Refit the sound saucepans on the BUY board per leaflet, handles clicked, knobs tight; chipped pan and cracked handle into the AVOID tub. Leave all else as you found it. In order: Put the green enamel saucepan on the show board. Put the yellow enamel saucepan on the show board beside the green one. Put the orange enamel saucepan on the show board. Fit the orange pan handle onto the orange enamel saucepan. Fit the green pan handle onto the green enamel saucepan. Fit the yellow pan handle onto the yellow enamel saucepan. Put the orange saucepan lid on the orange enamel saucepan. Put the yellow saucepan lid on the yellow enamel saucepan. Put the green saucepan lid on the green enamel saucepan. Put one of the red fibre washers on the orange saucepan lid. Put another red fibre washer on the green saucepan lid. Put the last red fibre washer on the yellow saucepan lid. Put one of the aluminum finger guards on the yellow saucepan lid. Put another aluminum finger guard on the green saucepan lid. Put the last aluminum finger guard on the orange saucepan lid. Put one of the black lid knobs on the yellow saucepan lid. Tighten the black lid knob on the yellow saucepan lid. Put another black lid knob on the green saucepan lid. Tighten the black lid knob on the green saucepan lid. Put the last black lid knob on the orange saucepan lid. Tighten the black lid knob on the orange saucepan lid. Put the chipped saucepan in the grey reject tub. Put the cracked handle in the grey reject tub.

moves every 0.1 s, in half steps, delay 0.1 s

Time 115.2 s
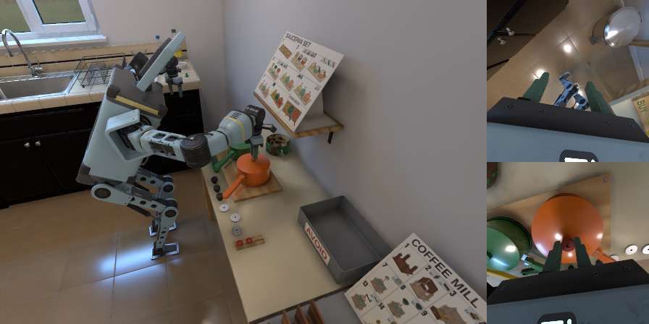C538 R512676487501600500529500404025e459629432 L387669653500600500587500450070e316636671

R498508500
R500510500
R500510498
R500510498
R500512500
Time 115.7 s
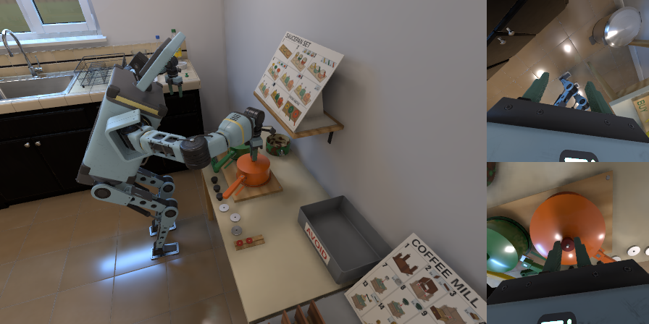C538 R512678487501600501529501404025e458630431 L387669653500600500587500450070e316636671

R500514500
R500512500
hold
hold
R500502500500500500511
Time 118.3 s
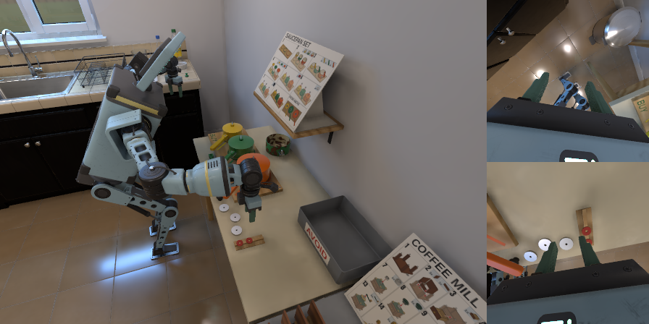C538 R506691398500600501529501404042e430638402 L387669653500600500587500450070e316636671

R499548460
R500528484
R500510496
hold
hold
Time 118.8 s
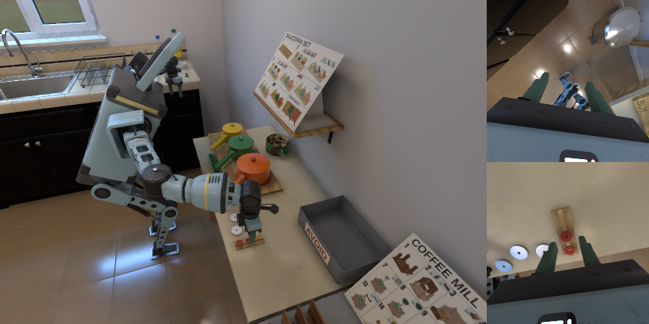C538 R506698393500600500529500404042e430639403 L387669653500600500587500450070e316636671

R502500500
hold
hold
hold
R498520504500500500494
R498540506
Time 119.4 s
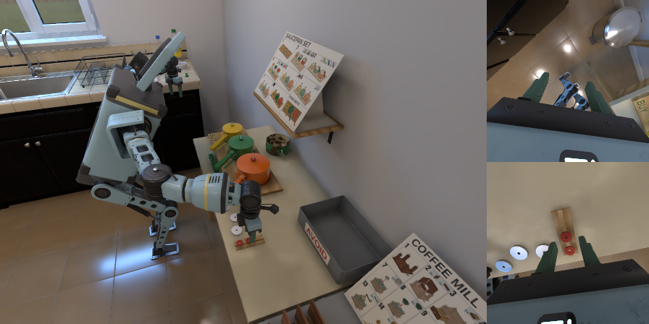C538 R506698393500600500529500404042e430639403 L387669653500600500587500450070e316636671

R500544504
R500538502
R500522500
R500506500
hold
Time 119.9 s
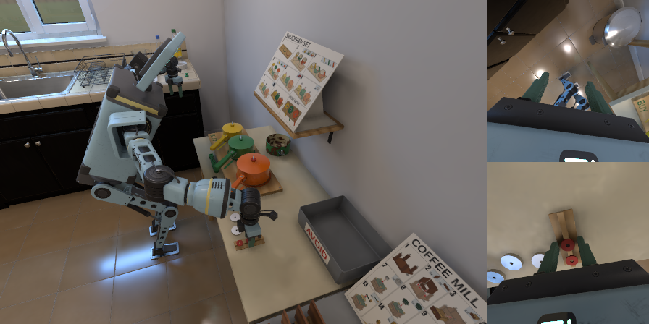C538 R506707394500600500529500404036e431641403 L387669653500600500587500450070e316636671

R500500500500500500464
R500500500
hold
hold
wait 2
R500476502
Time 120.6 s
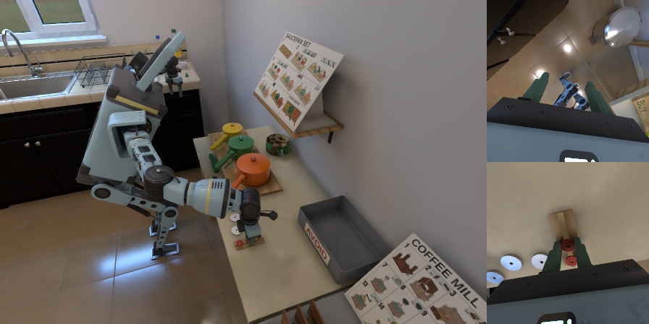C538 R506707394500600500529500404025e430641403 L387669653500600500587500450070e316636671

R500452510
R497438542
R494436576
R491442596
R491452606
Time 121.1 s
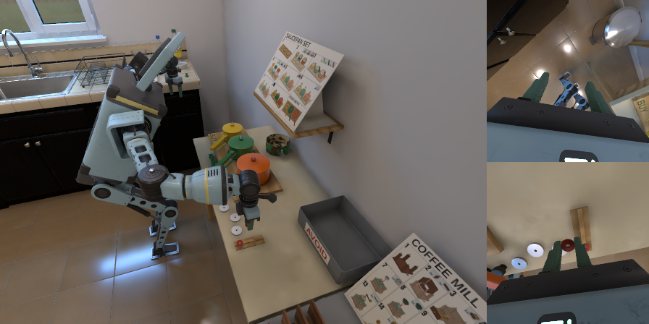C538 R505692408500600499529499404025e428638402 L387669653500600500587500450070e316636671

R491464614
R491474618
R491480618
R491484618e531492519
R489486618502500500500e535490523
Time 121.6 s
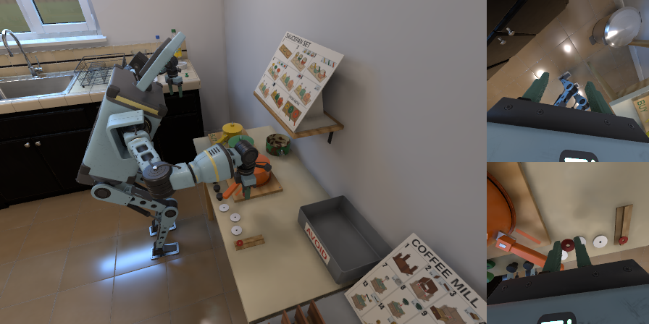C538 R502684440500600499529499404025e434637405 L387669653500600500587500450070e316636671

R489486620e543490531
R489486618e547492537
R489484618e551490543
R491484618e555488552
R491484618
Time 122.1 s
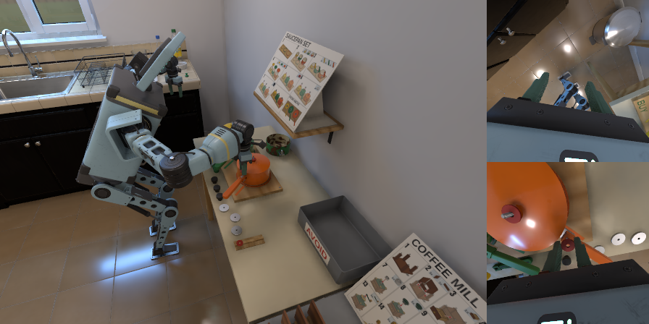C538 R499680473500600500529500404025e447634416 L387669653500600500587500450070e316636671

R489486618
R489486618
R491486618
R491486618e546482581
R489486618
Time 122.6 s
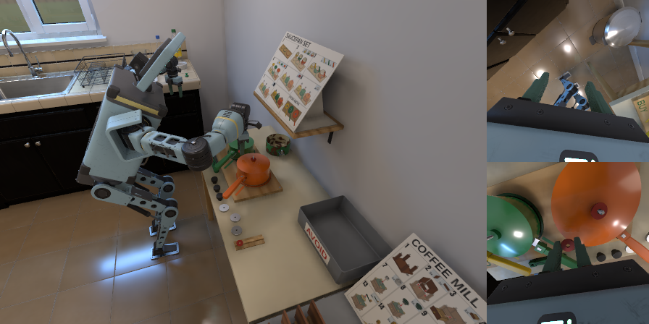C538 R496676505500600500529500404025e462631437 L387669653500600500587500450070e316636671

R489484616
R489486614
R491490604
R494502576
R497512546
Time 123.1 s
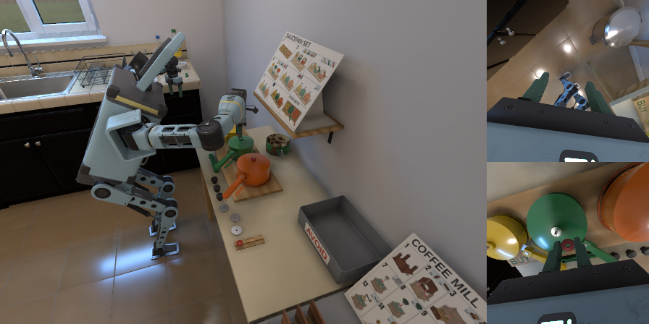C538 R494674535499600499529500404025e470628461 L387669653500600500587500450070e316636671

R499512520
R500506504
R500504498
hold
hold
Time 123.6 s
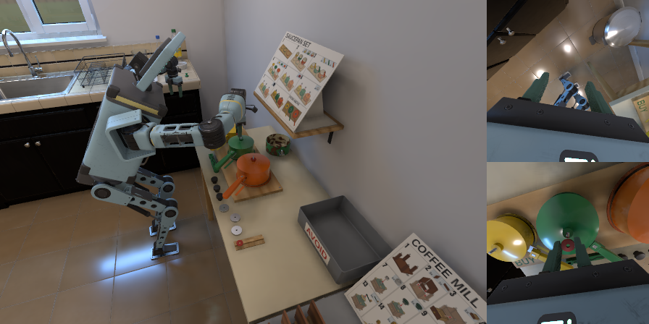C538 R493676536500600500529500404025e470629463 L387669653500600500587500450070e316636671

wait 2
R502500500
R506502500500500498500
R510504502
R512504502
R512502500
R510502500
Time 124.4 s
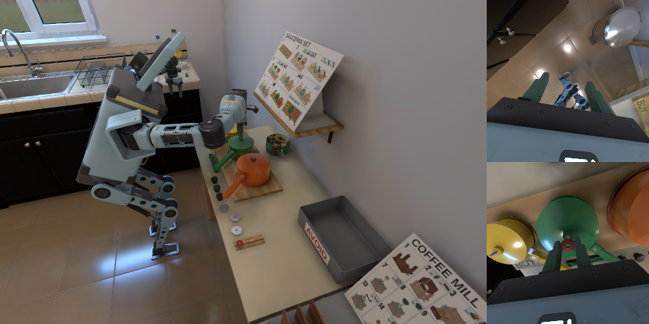C538 R496676536500600500529500404025e470630464 L387669653500600500587500450070e316636671

R506504500
R502506500
R498506500
R496506500
R498506500
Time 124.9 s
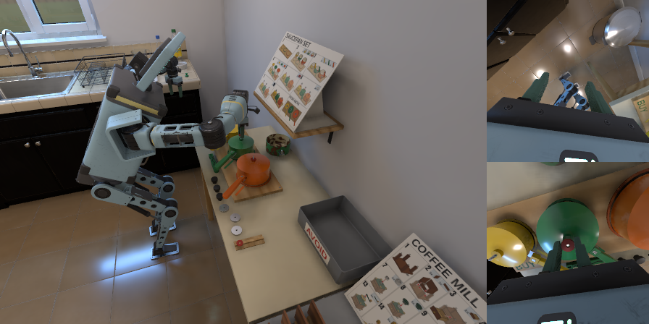C538 R496677536501600500529500404025e470630464 L387669653500600500587500450070e316636671

R500508500
R500512500
R500512500
R500512500
R500510500
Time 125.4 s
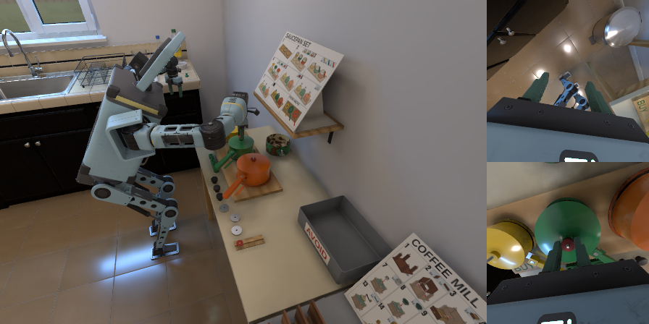C538 R496680536501600500529500404025e470632464 L387669653500600500587500450070e316636671

R500510500
R500508500
hold
R500502500
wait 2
R500502500500500500511
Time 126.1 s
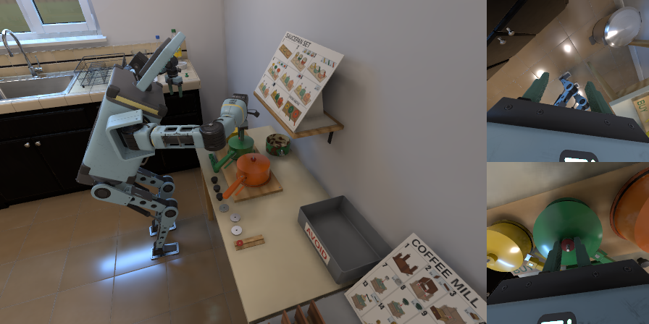C538 R496682536501600500529500404025e470633464 L387669653500600500587500450070e316636671

hold
hold
hold
R500486500
R500460498
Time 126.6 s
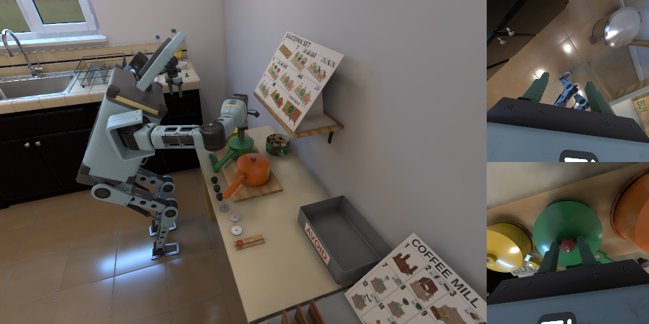C538 R496681536501600500529500404036e470632464 L387669653500600500587500450070e316636671

R495454470500500500506e493474470
R484470424e484482426
R477486389e473496391
R475492377e463504385
R475498375e455508389
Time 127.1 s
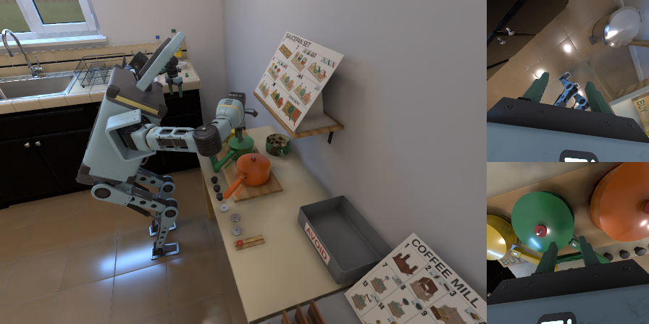C538 R491674512501600500529500404042e465629443 L387669653500600500587500450070e316636671

R475498377500500502500e445508390
R475498375e437510396
R480498373e431512404
R486500374e422512412
R489500376
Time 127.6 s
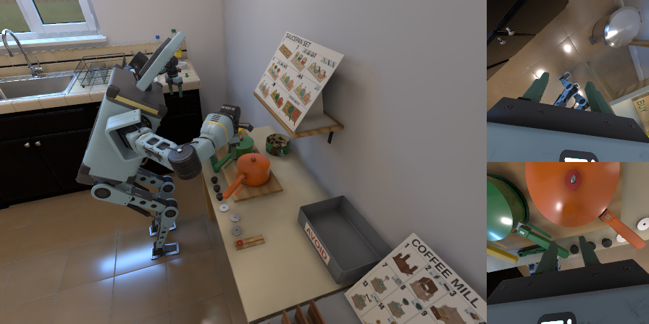C538 R486673480501600501529500404042e446632415 L387669653500600500587500450070e315636671

R495498376
R504498374
R510500374
R518500374
R523500377
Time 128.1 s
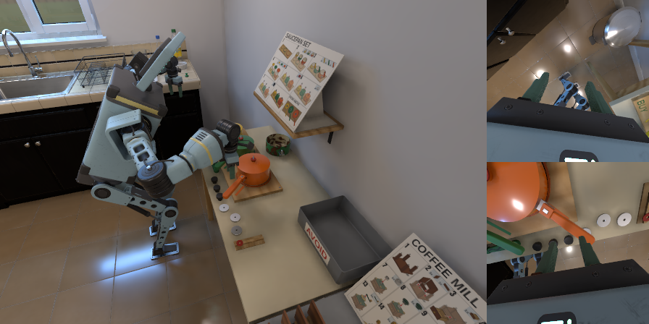C538 R488673446500600501529501404042e427636401 L387669653500600500587500450070e316636671

R529500377
R531504379498502500500
R531514379
R527530383498500500500
R519548388
